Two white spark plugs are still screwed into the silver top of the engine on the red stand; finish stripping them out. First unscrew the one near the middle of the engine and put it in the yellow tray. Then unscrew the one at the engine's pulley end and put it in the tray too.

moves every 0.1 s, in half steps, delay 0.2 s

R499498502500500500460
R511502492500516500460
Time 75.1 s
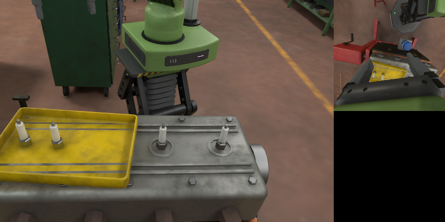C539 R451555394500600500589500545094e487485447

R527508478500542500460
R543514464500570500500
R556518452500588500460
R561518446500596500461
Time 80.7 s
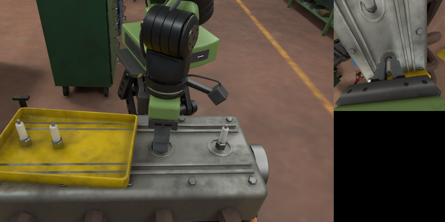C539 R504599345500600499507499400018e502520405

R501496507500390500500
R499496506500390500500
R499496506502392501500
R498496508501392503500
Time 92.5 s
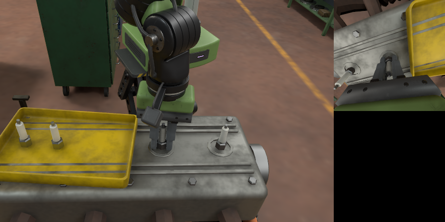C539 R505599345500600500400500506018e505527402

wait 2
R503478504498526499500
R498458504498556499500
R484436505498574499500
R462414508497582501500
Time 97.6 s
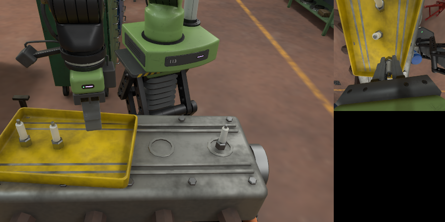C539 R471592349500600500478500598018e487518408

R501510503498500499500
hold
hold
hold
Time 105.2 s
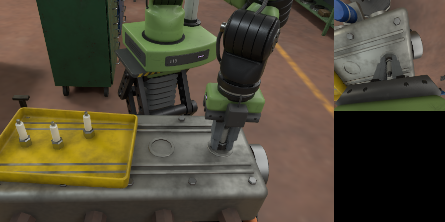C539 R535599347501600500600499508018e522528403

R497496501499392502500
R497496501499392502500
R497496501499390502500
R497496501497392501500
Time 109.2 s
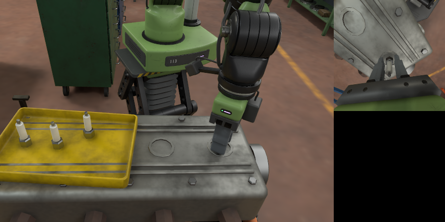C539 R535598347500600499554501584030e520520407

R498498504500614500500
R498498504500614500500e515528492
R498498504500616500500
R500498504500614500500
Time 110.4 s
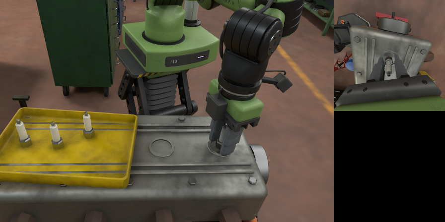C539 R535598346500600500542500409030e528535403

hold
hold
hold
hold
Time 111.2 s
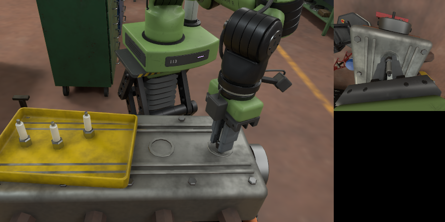C539 R535598347500600500544500410018e528535403

R496496503500386500500
R496496503500386500500
R496496503500384500500
R496496503499384502500
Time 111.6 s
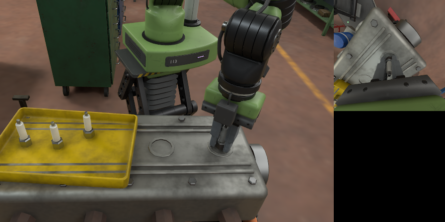C539 R535598347500600500591500458018e524530403

R496496503500384500500
R496496503500386500500
R496496503499386502500
R496496503499386502500
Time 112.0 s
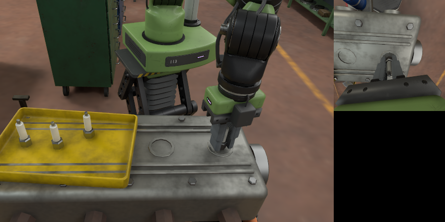C539 R535598347500600500592500540018e520523405

R496496503499384502500
R496496503499386502500
R496496503499386502500
R496496503499386502500
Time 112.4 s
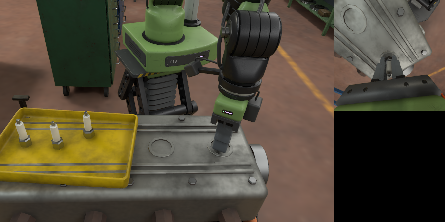C539 R535598347500600500531500595018e520520407

R496496503499386502500
R496496503499384502500
R496496503499384502500
R497496501499386502500
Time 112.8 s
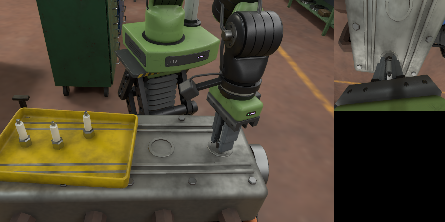C539 R535598347500600500451500587018e520519408

R497496501499386502500e504504497
R497496501498402499500
R497492501500444500500
R497490501
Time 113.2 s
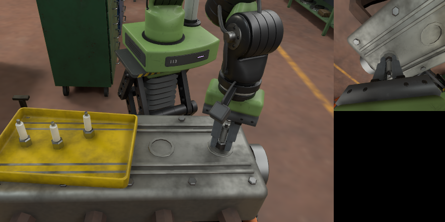C539 R535598347500600500403500523018e521520407

R497490501
R498490504
R498494504
hold
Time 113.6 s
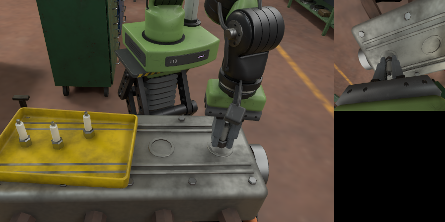C539 R535597347500600500400500508018e521520407

hold
hold
R497478501
R491458500
R470452498
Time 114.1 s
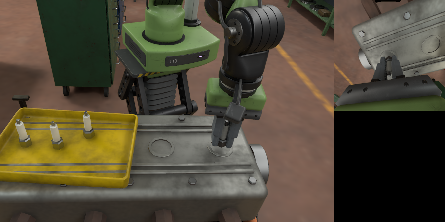C539 R535596347500600500400500508018e521519407

R447458493498504499500
R420472489498526499500
R400488485500552500500
R390498482501570498500
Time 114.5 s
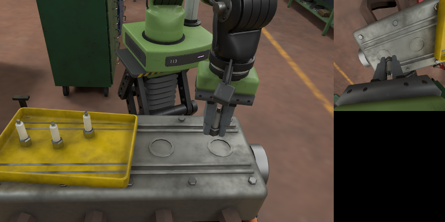C539 R527587345500600499401500511018e517516408

R387500481500578500500
R388498481500580500500
R390498482500580500500
R394500484500580500500
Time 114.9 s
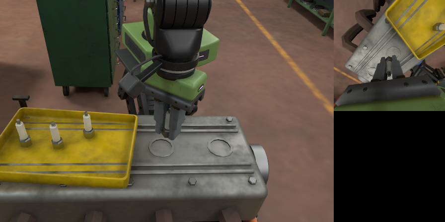C539 R504587341500600500419500559018e505518406

R403504484500578500500
R423518488499570502500
R448534492499556502500
R475540496499534502500
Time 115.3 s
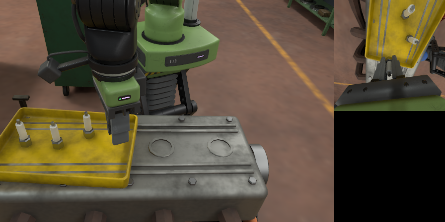C539 R483588338501600500464501593018e493526403

R491536500500512500500
R498522504
R500510504
hold
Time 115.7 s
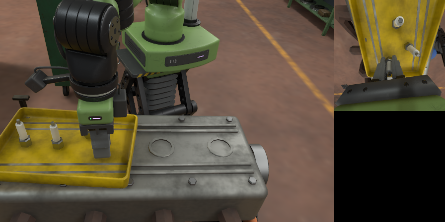C539 R477596336500600500485500599018e490533401

R501498503
hold
hold
hold
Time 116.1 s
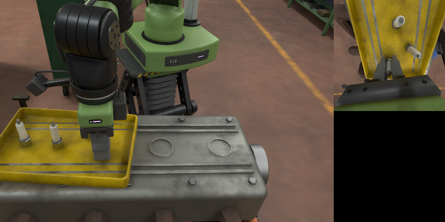C539 R477597337500600500484500599018e490533401

hold
R503496504
hold
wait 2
R501498503500500500516
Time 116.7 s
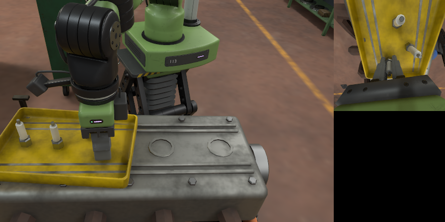C539 R478597337500600500484500599018e490533401

hold
hold
R500496504
hold
hold
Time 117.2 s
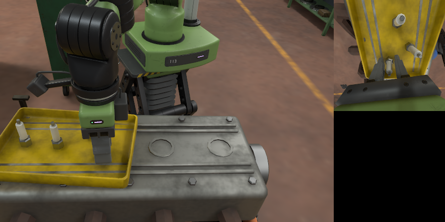C539 R478597336500600500484500599031e490534401

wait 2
R501474503
R501450503497500501500
R499434502495500502500
R500430504493500501500
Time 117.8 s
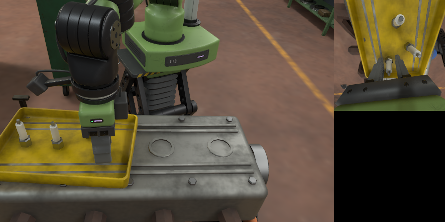C539 R478596337500600500484500599034e490533401

R501428512
R503432521
R507442539504500500500
R510454552507500499500
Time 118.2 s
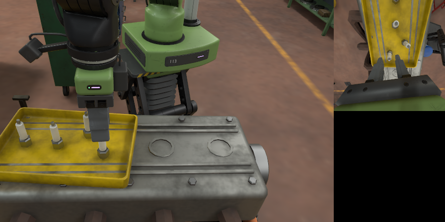C539 R478582337499600496484504599034e491526404

R509468549505500498500
R506478537
R503488520
R503494508
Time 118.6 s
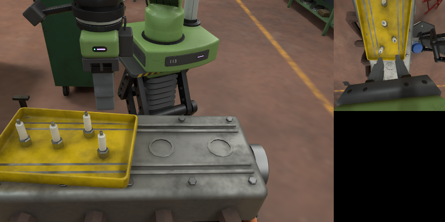C539 R479572345500600499484501599034e492513410

hold
hold
hold
hold
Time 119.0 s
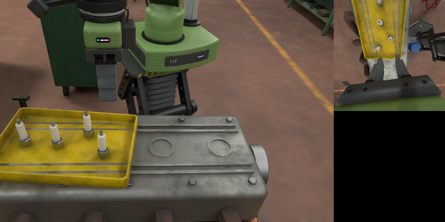C539 R480571348500600499484501599034e492510412

hold
hold
hold
hold
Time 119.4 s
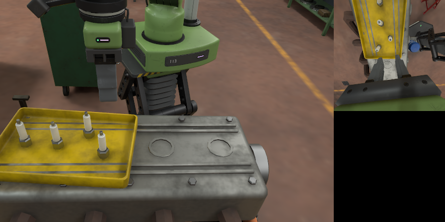C539 R480571348500600499484501599034e492510412

hold
hold
hold
hold
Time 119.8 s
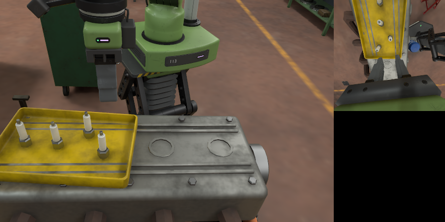C539 R480571348500600499484501599034e492510412

done
